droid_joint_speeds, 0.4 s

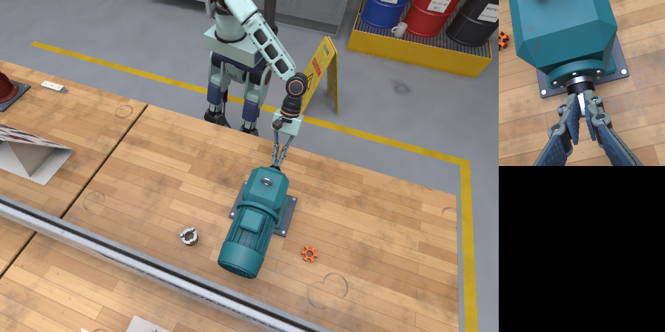R joints -31 53 39 88 107 -50 93, 461 494 163, 45 9 -89, 21 -98 1, 9. Torso joints 427. Base. Camera 979 695 1018, -44 -27 -86, -53 85 0

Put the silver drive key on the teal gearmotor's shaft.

[0.00, 0.00, 0.00, 0.00, 0.00, 0.00, 0.00, 0.85, 0.000, 0.000, 0.000, 0.000]
